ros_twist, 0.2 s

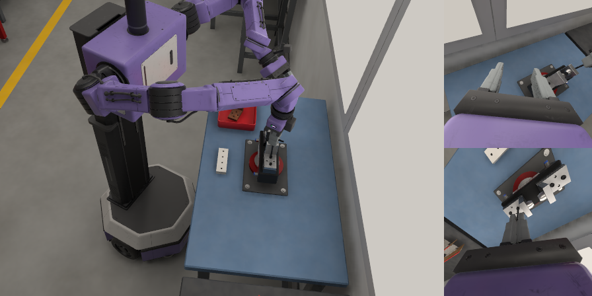R 570 -17 1065, 0 0 -100, 2 100 0, 4. L 532 205 1085, 80 -18 -58, -21 -98 0, 60. Base. Camera 761 -841 1980, -26 59 -76, 87 48 7

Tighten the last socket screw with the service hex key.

right_twist: {linear: {x: 0.006, y: 0.003, z: -0.001}, angular: {x: 0.00, y: 0.02, z: -2.26}}
right_gripper: {position: 0.000}
left_twist: {linear: {x: 0.000, y: 0.000, z: 0.000}, angular: {x: 0.00, y: 0.00, z: 0.00}}
left_gripper: {position: 0.060}
cmd_vel: {linear: {x: 0.000, y: 0.000}, angular: {z: 0.00}}
